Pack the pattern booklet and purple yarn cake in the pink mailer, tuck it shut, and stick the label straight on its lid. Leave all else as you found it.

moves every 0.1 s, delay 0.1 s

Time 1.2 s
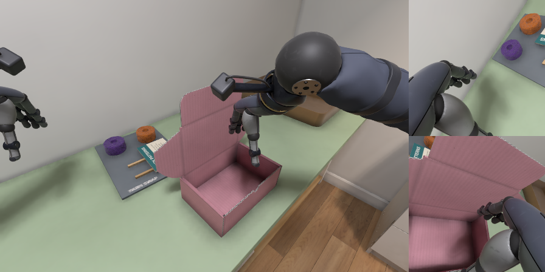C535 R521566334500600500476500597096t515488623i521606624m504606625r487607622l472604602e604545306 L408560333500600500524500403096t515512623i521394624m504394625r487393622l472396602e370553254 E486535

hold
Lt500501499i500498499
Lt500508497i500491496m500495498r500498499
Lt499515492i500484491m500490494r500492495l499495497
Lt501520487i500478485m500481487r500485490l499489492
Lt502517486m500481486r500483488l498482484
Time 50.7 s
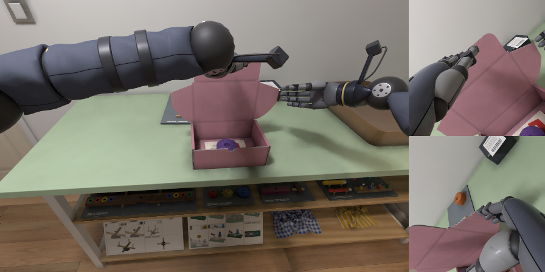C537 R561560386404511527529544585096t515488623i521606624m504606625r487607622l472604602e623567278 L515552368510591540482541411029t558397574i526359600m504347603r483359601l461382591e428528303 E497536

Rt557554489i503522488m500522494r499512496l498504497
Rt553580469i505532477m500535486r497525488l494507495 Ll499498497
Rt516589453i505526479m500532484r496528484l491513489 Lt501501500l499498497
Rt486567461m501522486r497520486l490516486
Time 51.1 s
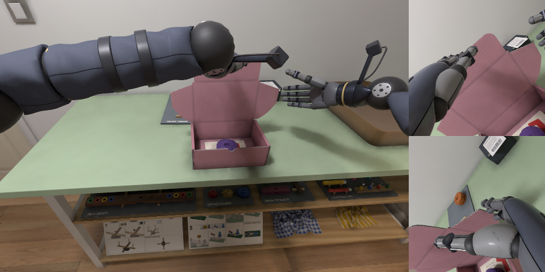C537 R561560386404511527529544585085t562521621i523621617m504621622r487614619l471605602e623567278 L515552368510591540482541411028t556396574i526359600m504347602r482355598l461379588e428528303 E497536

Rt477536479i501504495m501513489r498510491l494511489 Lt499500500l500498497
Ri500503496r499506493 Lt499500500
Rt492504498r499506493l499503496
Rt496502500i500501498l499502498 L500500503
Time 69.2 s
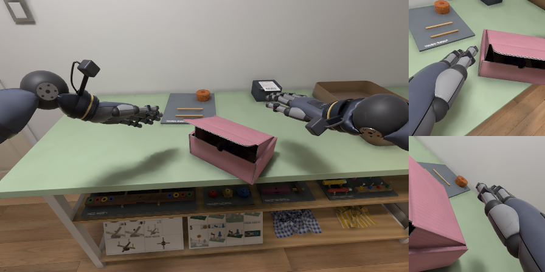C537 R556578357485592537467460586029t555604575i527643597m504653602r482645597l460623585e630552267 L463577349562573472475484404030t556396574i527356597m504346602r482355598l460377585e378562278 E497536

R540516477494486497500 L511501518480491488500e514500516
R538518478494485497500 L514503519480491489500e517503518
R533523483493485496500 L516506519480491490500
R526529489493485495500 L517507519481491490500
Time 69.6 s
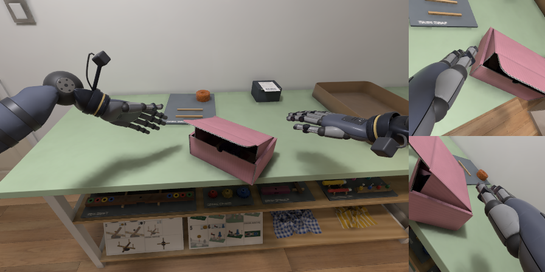C537 R573586346484596525447470579029t555604575i527643597m504653602r482645597l460623585e636555250 L469577357578550462483459411030t556396574i527357597m504346602r482355598l460377585e384563286 E497536

R518534495493485494500 L518510518484492492500
R513537500493486494500 L520514517487494495500
R507537503494488494500 L522517515492496498500
R501535504496491495500 L523520514496498501500
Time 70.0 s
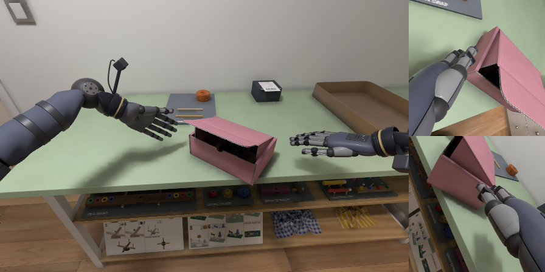C537 R581601344488599511428483568029t555604575i527643597m504653602r482645597l460623585e636556250 L478581365586533461487440421030t556396574i527356597m504346602r482355598l460377585e393566293 E497536

R497527505497493497500 L519519511498500502500
R496518504498496498500 L514514507499500501500
R497510502 L508508504
hold
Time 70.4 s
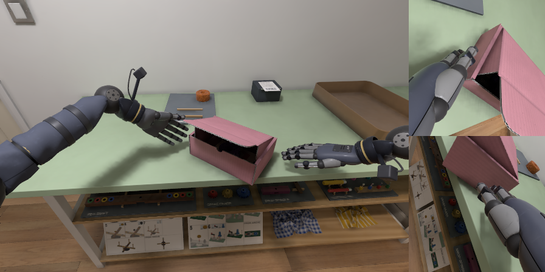C537 R580612345491599506422489562029t555604575i527643597m504653602r482645597l460623585e634558256 L485589369586533460488438423030t556396574i527357597m504346602r482355598l460377585e401569298 E497536

R500500500
hold
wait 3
L499499500
hold
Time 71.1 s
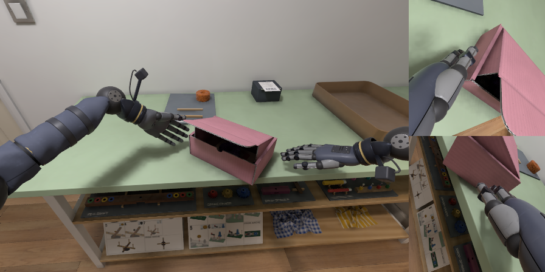C537 R580612346492599507422489562029t555604575i527643597m504653602r482645597l460623585e634558257 L486589369586533461488438422030t556396574i527356597m504346602r482355598l460377585e402569298 E497536

hold
hold
R498500501 L503501499
R495500503 L506501497
R492501505500499500500 L511501495
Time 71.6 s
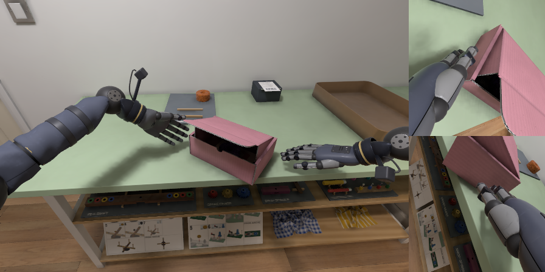C537 R580612346492599507422489562029t555604575i527643597m504653602r482645597l460623585e634558257 L486589369586533461488438422030t556396574i527356597m504346602r482355598l460377585e402569298 E497536

R490501506 L513502494
R490500509500499500500 L514502492500498500500e498497500
R492500512500498500500e495497515 L511501492500496500500
R494500515500497500500 L506500491500494500500
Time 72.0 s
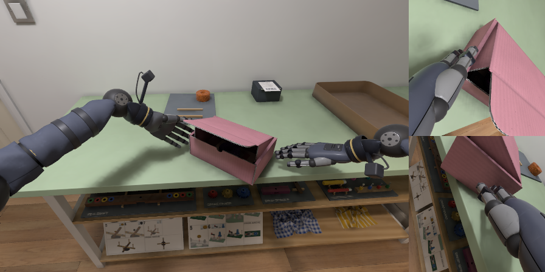C537 R576612349491599506422489561029t555604575i527643597m504653602r482645597l460623585e632559261 L491590366586533462489438422030t556396574i527356597m504346602r482355598l460377585e402569298 E497536

R498500517500497500500 L503501491499492500500
R499501518500496500500 L502501491499490500500m500501501
R499500520500495499500m501502498 L502501491500490500500m500501501
R498500520500495499500 L502500491500490500500i499502502m500501500
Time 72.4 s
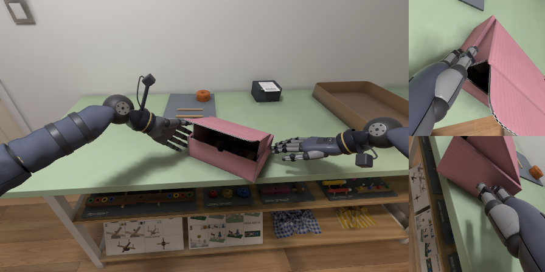C537 R575613356491599506419489557029t555604575i527643597m504652604r482645597l460623585e629558269 L493590363590533473499438422030t556396574i527355595m505346601r482355598l460377585e397568296 E497536

R497500520500495500500m501502497 L502500492499491499500
R497500520500495500500m501502497 L503500492499491499500
R497500520500495500500 L504500492500491500500i500502503m500501501
R496500519500495499500m502503497 L504500493500491500500
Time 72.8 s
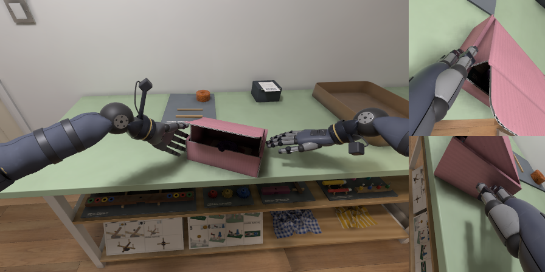C537 R574613364490599505415489552029t555604575i527643597m504652604r482645597l460623585e624560278 L494590361593533485510438422030t556396574i527356596m504346601r482355598l460377585e392565292 E497536

R495500519501495499500e484500521 L504500493500490499500
R494500519501495500500e483498521 L505500493500490499500
R494499519500496500500e481501522 L505500494499491500500i500502502
R494499519500496499500m503503497e480502521 L506500495499491500500
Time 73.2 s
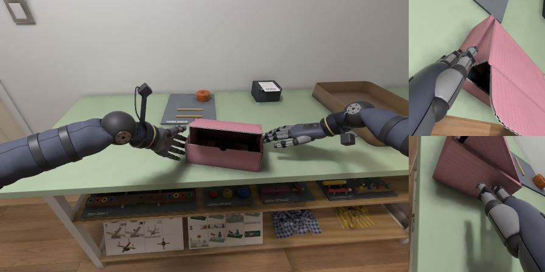C537 R573613374490599505412489545029t555604575i527643597m503653603r482645597l460623585e617560287 L495590358594533502524438425030t556396574i527356596m504347601r482355598l460377585e390562291 E497536

R493500519500495499500 L506501495500491500500
R493499518501495500500m503503496 L506501495500492500500i500502503m500501502
R493499515501496500500m503502497 L505500496500493499500m500500501e504499503
R497498511500497500500 L502499496500495499500
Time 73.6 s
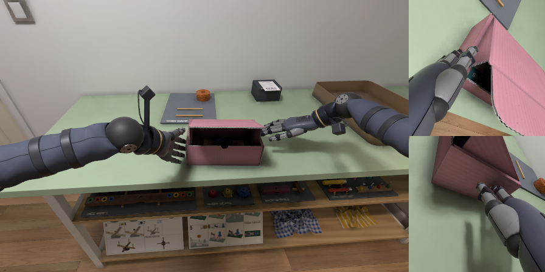C537 R571612381490599504409490541030t555604575i527643597m504654602r482645597l460623585e607561296 L497589356593534514533438429029t556396574i527356596m504347602r482355598l460377585e391562292 E497536

R501497506m502502497 L497498497500497500500i500503503
R506492503m502501498 L490495496500500501500
R510485502m500499500 L485489493502503503500i500499498m500500499
R507477501500502500500m498498502 L482481489505507508500
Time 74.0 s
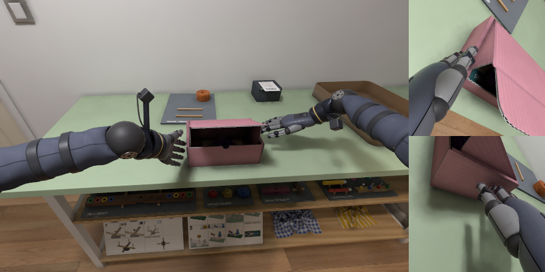C537 R571611385490599504408489538031t555604575i527643597m506655599r482645597l460623585e603561300 L496589354592534520538438431028t556396574i527359600m504347603r482355598l460377585e390561291 E497536

R501470500500505500500m498499502 L482474486508510512500
R494465499500506499500 L485470484509513514500
R489466499499507499500 L488469484510514516500e490475489
R480473500496509501500 L493473486510515517500e497475494
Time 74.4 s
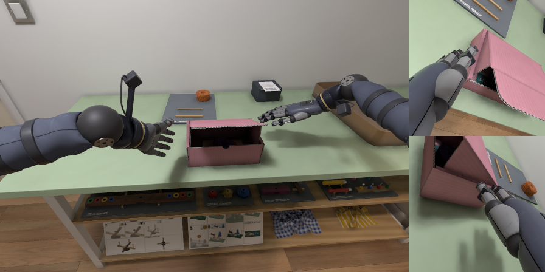C537 R571599386491599504410490543030t555604575i527643597m505654601r482645597l460623585e605556298 L488579348588547512536452420029t556396574i526357597m504347602r482355598l460377585e384554286 E497536

R471481500493511501500 L499479488509515517500e501478498
R464487501492512501500e491486505 L505484491508515517500
R461490501491512501500e487487507 L507487492508515518500
R459493500491512502500e485487508 L509489492508515518500
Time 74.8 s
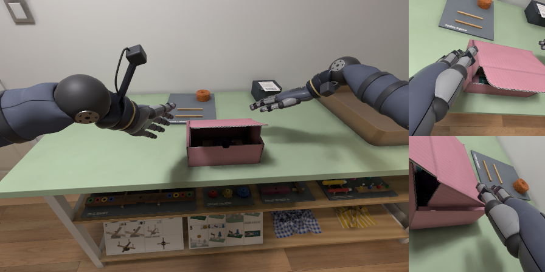C537 R560589386490599497418493558030t555604575i527643597m505654601r482645597l460623585e603549299 L487569342574567502526473407029t556396574i526357597m504347602r482355598l460377585e385543285 E497536

R459495499491513502500e485490508 L511491492508515517500
R462499500491512501500e483493508 L516496492508515517500
R464504500492511501500e482495510 L521502492508514518500
R466507500492511501500e483497508 L526506493508514518500
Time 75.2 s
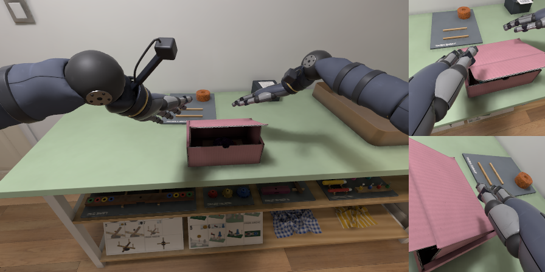C537 R544587385486598486429500571030t555604575i527643597m505654601r482645597l460623585e596544303 L490566339557582497511489401029t556396574i526357597m504347602r482355598l460377585e392536289 E497536

R468509500493510501500e482498509 L528508493508514517500
R470510500493510501500e482499508 L527510492508514517500
R472509500493509501500e482500507 L525509493507513515500
R478506500495507501500 L519506495505510511500
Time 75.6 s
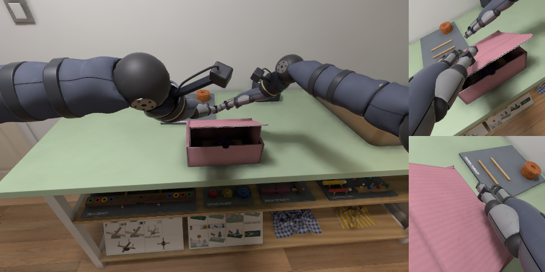C537 R527591385481595476443509582030t555604575i527643597m505654601r482645597l460623585e587543307 L502571335528596499488502401029t556396574i526357597m504347602r482355598l460377585e405529296 E497536

R486505499497504501500 L512504496504506507500
R493503499499502500500 L506502498502503504500
L502501499
hold
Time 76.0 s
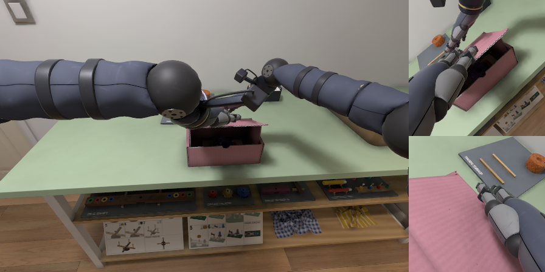C537 R520593385479594472449514585030t555604575i527643597m505654601r482645597l460623585e583544309 L507573334516599502477506403029t556396574i526357597m504347602r482355598l460377585e413526298 E497536

R500499500
hold
R500501497 L500501499
R500504493 L499503498
R502507490500501500500 L499506497500501500500
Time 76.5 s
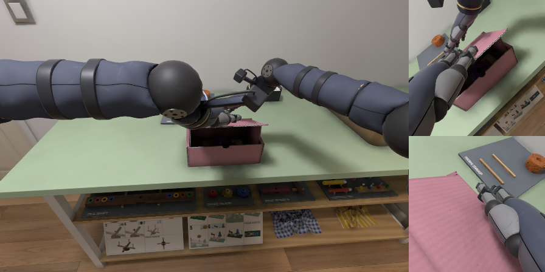C537 R520593384479594473449513585030t555604575i527643597m505654601r482645597l460623585e584544309 L507573334516599502477506403029t556396574i526357597m504347602r482355598l460377585e413527298 E497536

R502509488 L499509496
R501510490500501500500 L499512495501501500500
R501509495 L500515493502501500500
R500505498i500499501l500500501 L500520492503500500500
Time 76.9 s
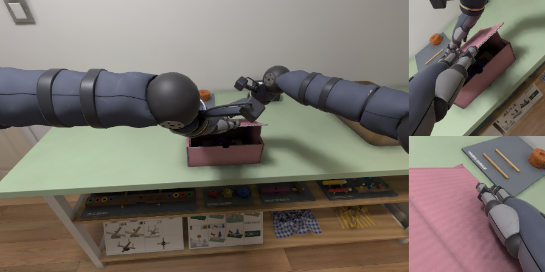C537 R520597380478594473451513586030t555604575i527643597m505654601r482645597l460623585e588544307 L507577332516599502475506403029t556396574i526357597m504347602r482355598l460377585e412529299 E497536

R500504499i500499502 L500524492504500500500
R500504499499500500500 L501527492504500500500e502509504
Ri499499502m500499501l501498503 L501528492504500500500
Rl501497504 L500528493504500501500m500500501
